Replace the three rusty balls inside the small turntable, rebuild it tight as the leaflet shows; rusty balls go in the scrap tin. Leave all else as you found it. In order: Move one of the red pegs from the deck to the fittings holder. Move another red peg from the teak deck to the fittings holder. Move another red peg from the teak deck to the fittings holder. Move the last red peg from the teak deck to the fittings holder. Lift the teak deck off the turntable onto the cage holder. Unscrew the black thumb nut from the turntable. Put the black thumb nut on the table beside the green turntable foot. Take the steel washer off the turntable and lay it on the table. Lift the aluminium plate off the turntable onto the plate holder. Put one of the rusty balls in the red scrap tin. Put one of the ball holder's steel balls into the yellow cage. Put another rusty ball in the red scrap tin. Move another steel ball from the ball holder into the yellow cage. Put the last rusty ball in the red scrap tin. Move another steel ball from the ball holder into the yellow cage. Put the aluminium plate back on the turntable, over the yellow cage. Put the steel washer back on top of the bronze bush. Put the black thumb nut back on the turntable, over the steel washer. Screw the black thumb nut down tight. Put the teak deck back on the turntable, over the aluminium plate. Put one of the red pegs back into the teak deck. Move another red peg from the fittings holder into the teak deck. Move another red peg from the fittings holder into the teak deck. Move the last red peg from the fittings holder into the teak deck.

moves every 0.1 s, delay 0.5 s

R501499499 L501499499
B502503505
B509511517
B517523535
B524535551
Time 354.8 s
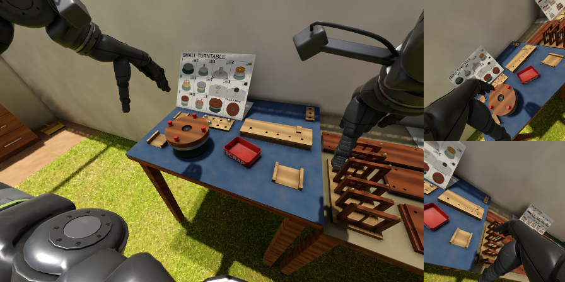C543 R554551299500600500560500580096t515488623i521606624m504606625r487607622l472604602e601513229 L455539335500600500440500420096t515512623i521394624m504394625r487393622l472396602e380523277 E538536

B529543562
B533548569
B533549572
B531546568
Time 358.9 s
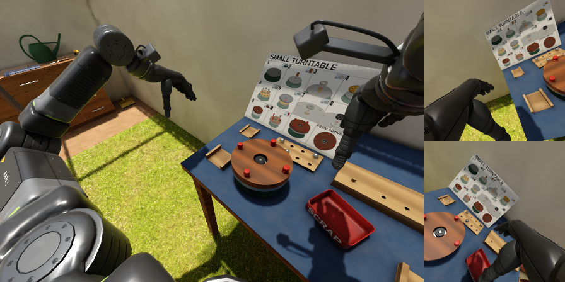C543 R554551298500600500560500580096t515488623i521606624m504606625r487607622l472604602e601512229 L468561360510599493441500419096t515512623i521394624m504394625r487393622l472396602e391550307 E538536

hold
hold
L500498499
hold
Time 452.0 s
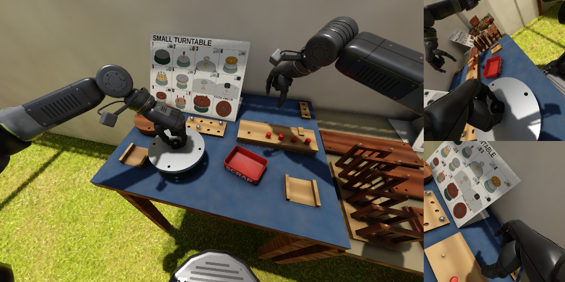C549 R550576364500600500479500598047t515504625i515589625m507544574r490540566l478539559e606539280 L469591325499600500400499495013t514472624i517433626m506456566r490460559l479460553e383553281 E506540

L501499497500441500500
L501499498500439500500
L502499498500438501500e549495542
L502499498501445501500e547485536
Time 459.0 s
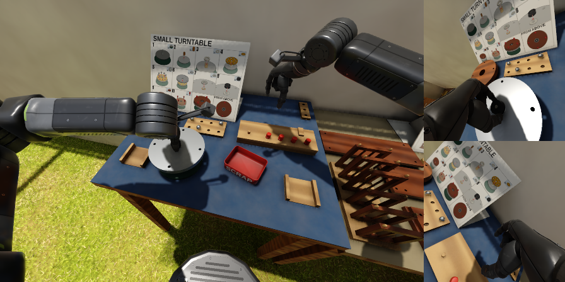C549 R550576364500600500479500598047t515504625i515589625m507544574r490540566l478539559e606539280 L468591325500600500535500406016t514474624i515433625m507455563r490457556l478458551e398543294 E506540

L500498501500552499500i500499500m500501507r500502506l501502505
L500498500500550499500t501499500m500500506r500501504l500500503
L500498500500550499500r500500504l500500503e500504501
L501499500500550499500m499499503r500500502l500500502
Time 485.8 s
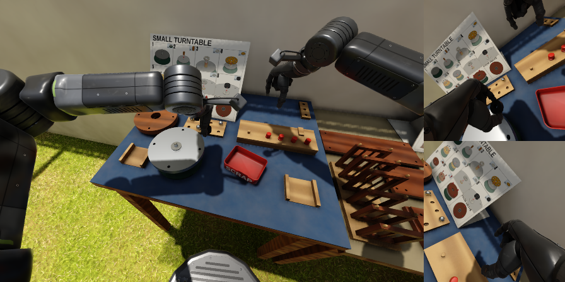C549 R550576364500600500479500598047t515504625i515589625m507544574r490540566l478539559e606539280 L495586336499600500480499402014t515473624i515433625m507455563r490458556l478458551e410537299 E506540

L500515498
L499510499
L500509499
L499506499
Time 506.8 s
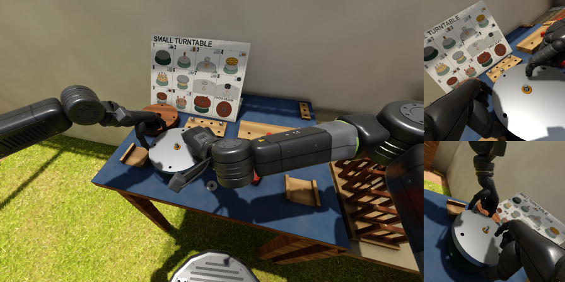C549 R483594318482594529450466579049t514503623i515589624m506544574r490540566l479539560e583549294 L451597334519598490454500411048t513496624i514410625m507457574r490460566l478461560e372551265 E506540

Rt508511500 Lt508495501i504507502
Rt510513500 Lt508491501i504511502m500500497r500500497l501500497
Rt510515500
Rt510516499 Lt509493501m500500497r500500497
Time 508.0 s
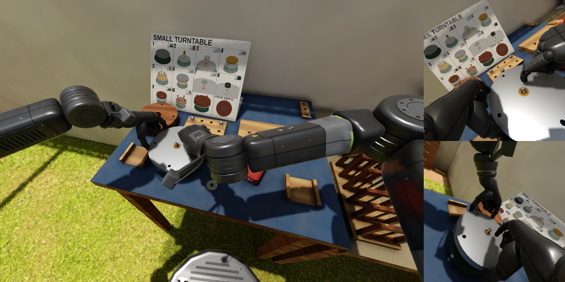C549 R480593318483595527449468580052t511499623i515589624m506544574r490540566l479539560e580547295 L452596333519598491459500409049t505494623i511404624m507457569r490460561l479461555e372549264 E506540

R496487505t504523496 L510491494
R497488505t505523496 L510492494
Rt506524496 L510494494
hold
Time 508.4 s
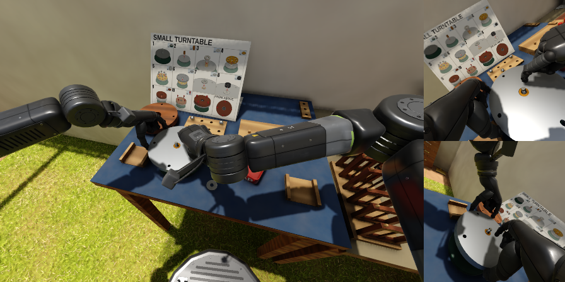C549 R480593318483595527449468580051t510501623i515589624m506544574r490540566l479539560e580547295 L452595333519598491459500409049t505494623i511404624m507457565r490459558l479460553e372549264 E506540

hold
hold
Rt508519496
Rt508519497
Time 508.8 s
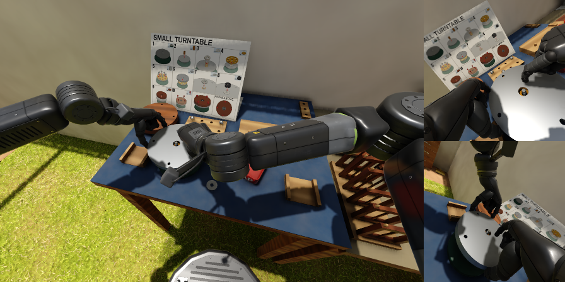C549 R480591318483595527449468580049t507502623i515589624m506544574r490540566l479539560e581546295 L452593333519598491459500409050t505494623i511403624m507456565r490458558l478459552e372548264 E506540

hold
Rt509518497
Rt509518498 L510498492
R495490502t510517498 L510494490
R494485500 L509488488
R494477500t510518498e495486500 L508481489
R492474501t510518498e493482500 L506478491
R483477504 L497481493
R471485505 L484488494
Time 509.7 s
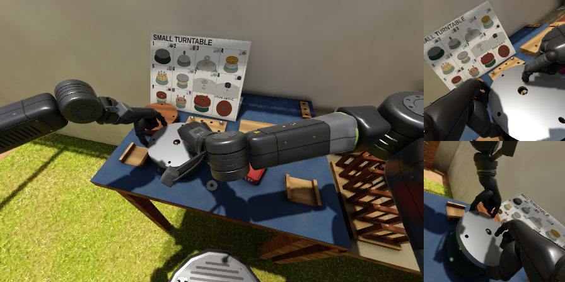C549 R481590318483595528449468580047t506505623i515589624m506544574r490540566l479539560e581546294 L452593333519598491460500408049t505492624i511401624m507456565r490458558l478459552e372548264 E506540

R457491506 L471494496
R449493506501501502500 L463497496
R446494506t509519498e446499507 L460499496499504499500
R446494506t509519499e445498504 L459499496
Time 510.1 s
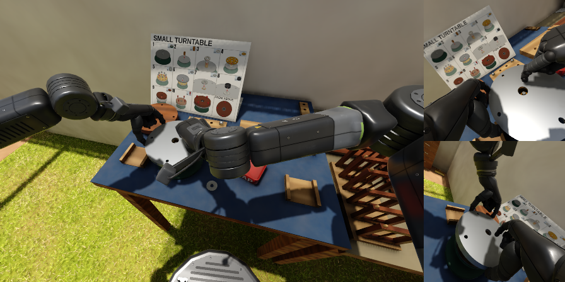C549 R480585318483594528449467580049t507503623i515589624m506544574r490540566l479539560e580542294 L451588332519598491460500409049t505492624i511401624m507456565r490458558l478459552e372547263 E506540

R446494506502501502500e446500501 L460498496
R447495506t509519499e446502498 L461499496499504499500
R451499506e450503495 L465502497
R458504505502501502500t509521499e456507494 L471508496
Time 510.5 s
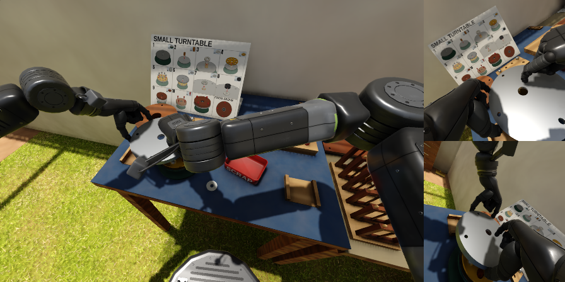C549 R468583318483595527449468580049t507502623i515589624m506544574r490540566l479539560e567541297 L439585333519598491459500409049t505492624i511401624m507456565r490458558l478459552e368548256 E506540

R471513505t509522499e469520496 L483516495
R482521504t509523499e481532498 L494525495
R492527504e490539499 L503529495
R495528504t509524499e494541498 L507531494
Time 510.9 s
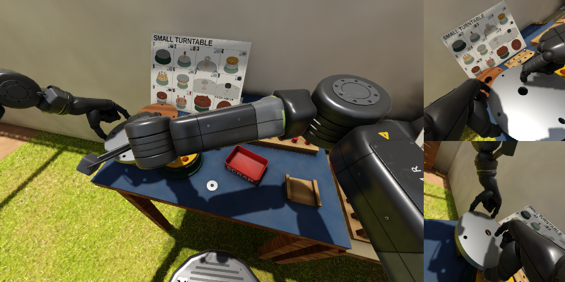C549 R449582319484595527449468580051t507500623i515589624m506544574r490540566l479539560e549540298 L421585333519598491459500409049t505492624i511401624m507456565r490458558l478459552e366548247 E506540

R497526503e495540497 L509529493
R497522503t508524498e496536495 L509525493
R497512503t508525498e496524496 L509515494
hold
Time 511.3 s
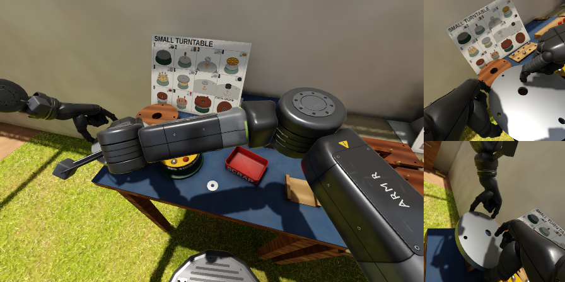C549 R438588320484595527450468580051t507500623i515589624m506544574r490540566l479539560e538546297 L410591334520598491458500409049t505492624i511401624m507456565r490458558l478459552e365549244 E506540

hold
hold
hold
R497499504 L510503494
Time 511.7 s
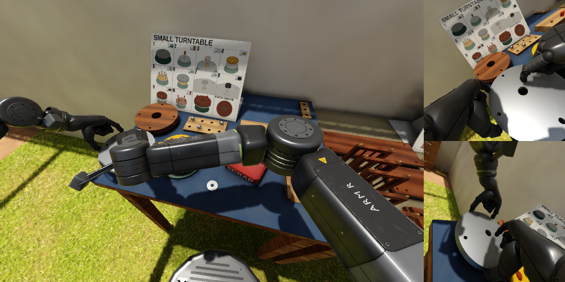C549 R437599319484595527450468580051t507500623i515589624m506544574r490540566l479539560e538560295 L409602334519598491458500409049t505492624i511401624m507456565r490458558l478459552e365550243 E506540

R498503504t509523499 L510507494
R498507504 L511511494
R497506503e496512496 L510510494
R497503503e496511496 L510506494
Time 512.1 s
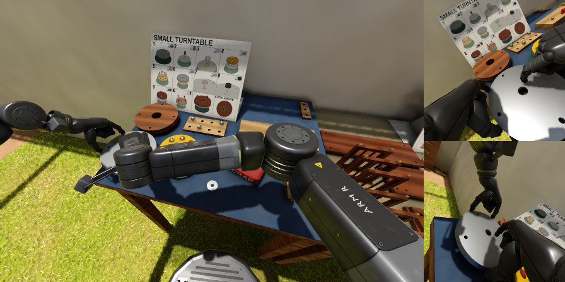C549 R437601319484595527450468580050t506501623i515589624m506544574r490540566l479539560e538563295 L409604334519598491458500409049t505492624i511401624m507456565r490458558l478459552e365550243 E506540

R497499503 L509502493
hold
hold
hold
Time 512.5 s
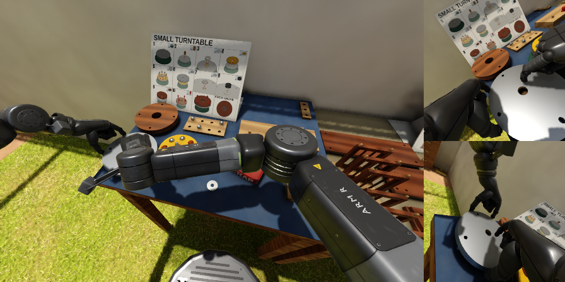C549 R438604320484595528450468580050t506501623i515589624m506544574r490540566l479539560e538564295 L409606334519598491458500409049t505492624i511401624m507456565r490458558l478459552e365551244 E506540

R500499502 L507501496499504499500t509497501i504514502
R503499500 L504501498499505499500t509502501i504510502m500501504r500500502l501501502
R506499499t509522499 L502501500499506499500t509507501i504505502m500501507r500501507l501502506
R506498499t508520499 L500501500t508508501i504502502m500501508
R506498499t507517499 L499501501499504500500t507508500m500500506
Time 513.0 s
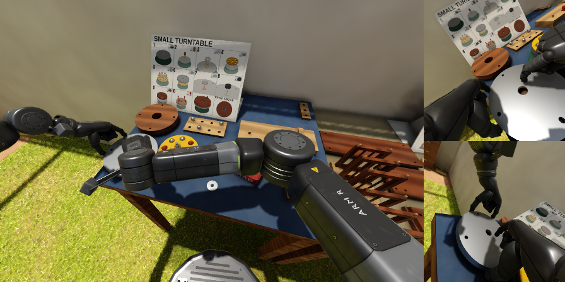C549 R437605320484595527450468581050t505501623i515589624m506544574r490540566l479539560e538567295 L409608335519598491458500409049t505492624i511401624m507456565r490458558l478459552e365551244 E506540

R505498498t505514499 L498500502499504500500t506505500i505504502r500500502l500500502
R507498497 L497500503
R508497496t502508500 L495499503500503500500t501496500i503505501
R508494495t501504500 L494495503t499490501i501508501m500500497r500500498l500499498
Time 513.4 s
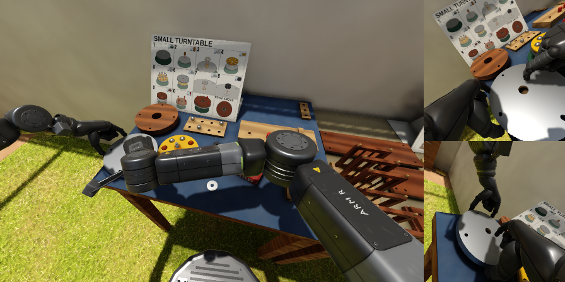C549 R439605319483595528450468580045t509507623i515589624m506544574r490540566l479539560e539568295 L409608336520598490455500411053t510497624i511402624m507457570r490459562l479461556e365551245 E506540

R507489495t500499500 L495489503r500500497l501500497
R505479496t501492500 L497479502t499503500i499498500m500500501r500500501l500500501
R503473498t501488500e499484503 L499472500r500500502l500500502
R501478499t501489500 L500477499l500500502
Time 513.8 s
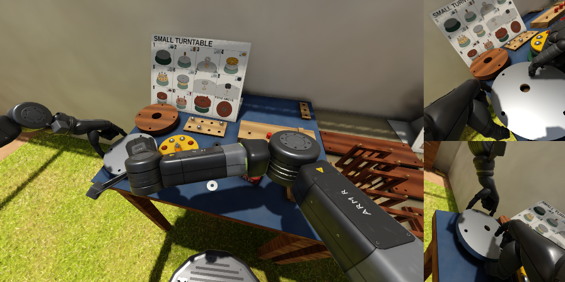C549 R441605318483594528450467580036t514515623i515589624m506544574r490540566l479539560e541568295 L407608337520597489452500412059t517504624i515403626m507457574r490459565l479461559e366551247 E506540

R501489499 Li500499499r500500501
hold
L501499500
hold
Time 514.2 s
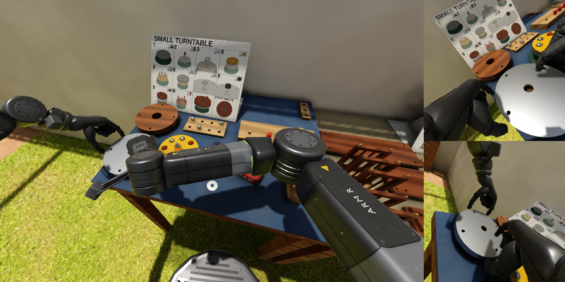C549 R443600317482594529451466580038t515513623i515589624m506544574r490540566l479539560e543567296 L405604338520597489451500413051t516498625i515407626m507457573r490460565l479461558e366551248 E506540

hold
hold
R506497503498498498500t500503496i500494491 L504494500501499502500
R513495509495494496500t500508489i501489484 L507489501502497505500
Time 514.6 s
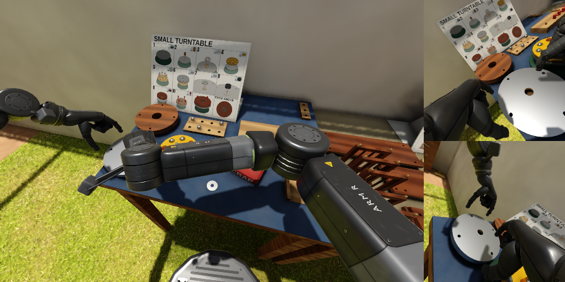C549 R443596317482594529451466580047t515505623i515589624m506544574r490540566l479539560e543564296 L405600338519597489450500413056t515502625i515405625m507457575r490459566l479461560e366550248 E506540

R521491516491490493500t501511485i501489486e522481506 L510482502504496508500
R527489519488487491500t501511488i501490493e526468506 L512480503505494510500
R528488519487487490500t501511493i501490498e523466504 L512479503505494510500
R526489518488487491500t501510498i501494500e518470502 L512479504505494509500
R519496513491490493500t500503500i500495500e511483501 L510483503504495508500
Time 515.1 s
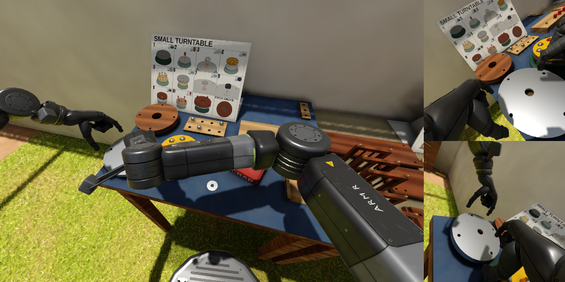C549 R444596318483595527449468580042t515507621i515584619m506544574r490540566l479539560e544564297 L406599338518598489451500413056t515502625i515405625m507457575r490459566l479461560e366550248 E506540

R513502509494493496500i500498500 L508487502503496506500
R506504503t500499500 L505492500
Rt500503500 L502496499501499501500
R501499498t500502499i500497499
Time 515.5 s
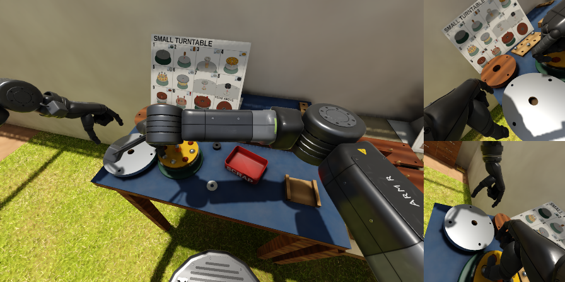C549 R452593324491599513436484575023t516519607i517572608m506544574r490540566l479539560e553554298 L409593340508600495457499410056t515502625i515405625m507457575r490459566l479461560e366549248 E506540

Rt501508497i502491496m500500498r500501498l500500498
Rt500501499i500499499m499500500r500501500l501500500
Rt500500501i499503501m500500501
Ri499505502m500500501r500500501l500500501
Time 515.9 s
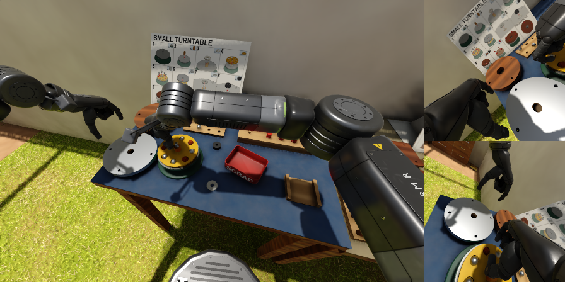C549 R458593327497600503428496569017t517523607i517568608m506544574r490540566l479539560e556550298 L411588341500600499462500408056t515502625i515405625m507457575r490459566l479461560e366548250 E506540

hold
L501498499
R501503499
R501509498500499500500
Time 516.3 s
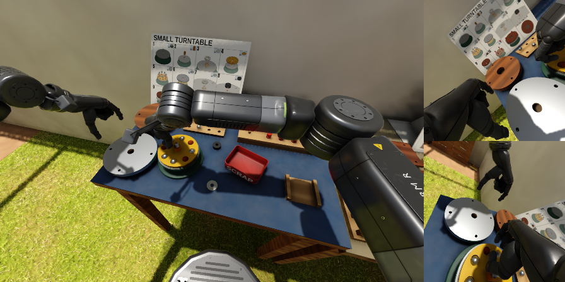C549 R458593327497600503428495569010t517528605i518563606m506544574r490541565l479539559e556550299 L411588341500600500462500407056t515502625i515405625m507457575r490459566l479461560e366548250 E506540

R502514497
R502514498500499499500
R501512499
R500510499
R501508499
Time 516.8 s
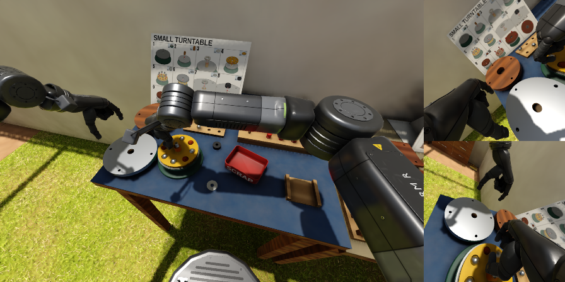C549 R458594327497600503428495569014t517526607i517567607m506544574r490541566l479539560e556550299 L411588341500600500462500407056t515502625i515405625m507457575r490459566l479461560e366548250 E506540

R501504499
hold
Rt501500500 L501499499
hold
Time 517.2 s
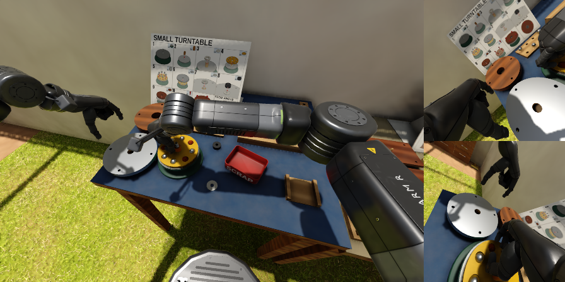C549 R458599327498600503427496568014t517526607i517567607m506544574r490541566l479539560e556553298 L411588341500600500462500407056t515502625i515405625m507457575r490459566l479461560e366548250 E506540

hold
hold
Rt500499501
hold
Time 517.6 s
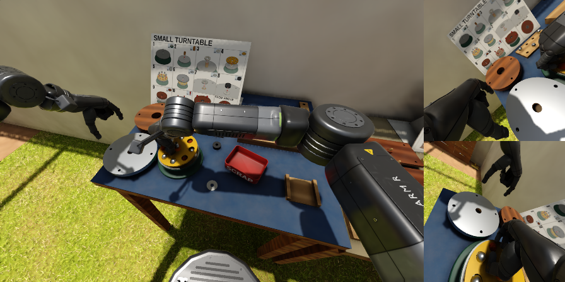C549 R458600327497600503427496568013t517527606i517567607m506544574r490541566l479539560e556554299 L411588341500600500462500407056t515502625i515405625m507457575r490459566l479461560e366548250 E506540

hold
hold
hold
hold
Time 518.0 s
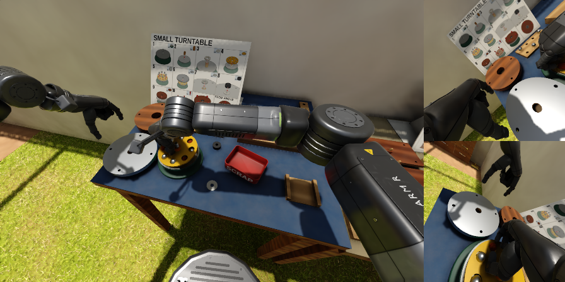C549 R458601327498600503427496568013t517527606i517567607m506544574r490541566l479539560e556554298 L411588341500600500462500407056t515502625i515405625m507457575r490459566l479461560e366548250 E506540

hold
Rt500502501i500498500
Rt500504500i500495500
hold
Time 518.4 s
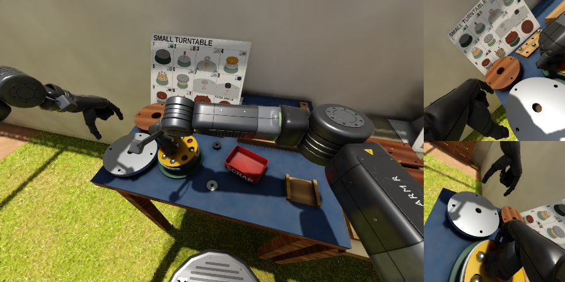C549 R458601327498600503427496568013t517527606i517567607m506544574r490541566l479539560e556554298 L411588341500600500462500407056t515502625i515405625m507457575r490459566l479461560e366548250 E506540

Rt500503500i500495500
Rt500502501i500495500
Rt500502501i501495500
Rt500498500i500499499
